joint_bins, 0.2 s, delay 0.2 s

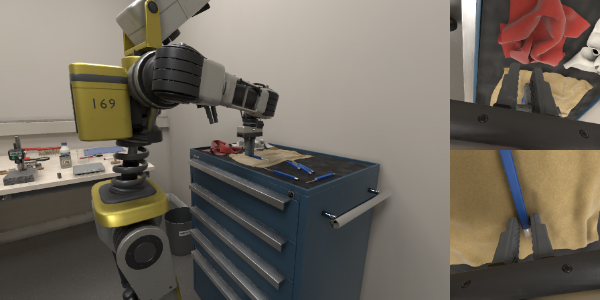R joints 80 -10 -83 50 -103 90 149, 499 87 411, 0 0 -100, -100 -1 0, 16. L joints 124 66 -113 118 -77 77 -37, 410 248 547, 19 -16 -97, 98 8 18, 16. Torso joints 484. Base. Camera -117 -626 614, 55 81 -20, 83 -56 0

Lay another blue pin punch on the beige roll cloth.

136 129 132 131 133 136 130 36 128 128 128 128 128 128 128 37 128 128 128 128
